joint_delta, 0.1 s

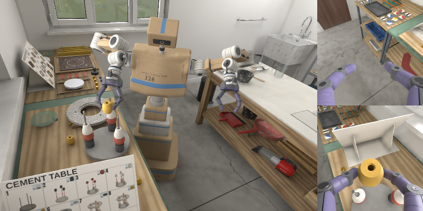R joints 133 16 -105 71 -70 -4 -124, 629 -191 1122, 76 -1 -65, -1 -100 0, 39, tips 0 -28 146, 0 28 146. L joints 150 58 -112 112 -73 -3 -128, 510 375 1103, 77 -1 -64, -1 -100 0, 52, tips 0 34 146, 0 -34 147. Torso joints 382. Base. Camera 1288 48 1634, -81 -2 -59, -9 99 8

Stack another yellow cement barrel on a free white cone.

R504480515534478487551486t500522492i500467487 L500500500500500500500501t500501500i500499500 B500500500
